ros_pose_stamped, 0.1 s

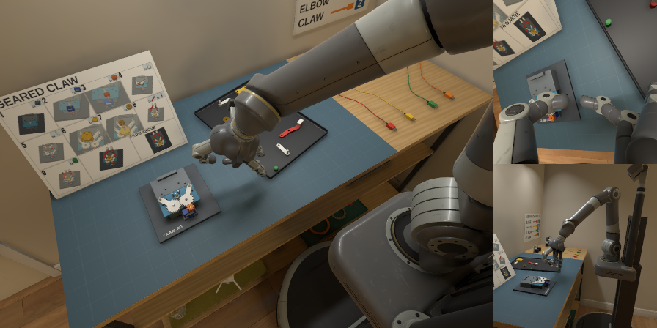R 476 283 908, 39 25 -89, -31 -87 -38, 17, tips 0 -21 158, 30 124 157, 0 19 160, -30 124 157. Base. Camera 53 415 1474, 53 -27 -80, -50 -87 -4
pose: {position: {x: 0.4758, y: 0.2830, z: 0.9083}, orientation: {x: -0.952, y: 0.192, z: -0.170, w: 0.167}}
gripper: {position: 0.0169}
thumb: {thumb_x: 0.0000, thumb_y: -0.0213, thumb_z: 0.1580}
index: {index_x: 0.0303, index_y: 0.1242, index_z: 0.1573}
middle: {middle_x: 0.0000, middle_y: 0.0189, middle_z: 0.1599}
ring: {ring_x: -0.0303, ring_y: 0.1243, ring_z: 0.1571}
base: {forward: 0.0000, left: 0.0000, turn_left: 0.000}

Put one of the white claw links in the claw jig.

pose: {position: {x: 0.4717, y: 0.2356, z: 0.9086}, orientation: {x: -0.951, y: 0.142, z: -0.220, w: 0.168}}
gripper: {position: 0.0170}
thumb: {thumb_x: 0.0000, thumb_y: -0.0212, thumb_z: 0.1583}
index: {index_x: 0.0303, index_y: 0.1239, index_z: 0.1577}
middle: {middle_x: 0.0000, middle_y: 0.0188, middle_z: 0.1598}
ring: {ring_x: -0.0303, ring_y: 0.1237, ring_z: 0.1576}
